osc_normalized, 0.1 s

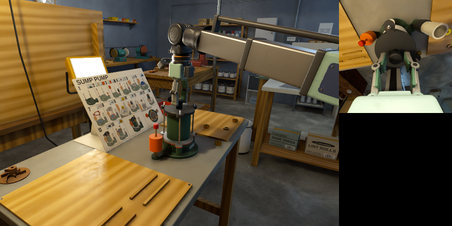R 742 -201 192, 0 0 -100, -15 -99 0, 42. Base. Camera 372 487 406, 49 -81 -32, -86 -52 2

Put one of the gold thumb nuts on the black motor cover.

[-0.003, -0.052, 0.086, 0.000, 0.001, 0.007, 0.12, 0.000, 0.000, 0.000]
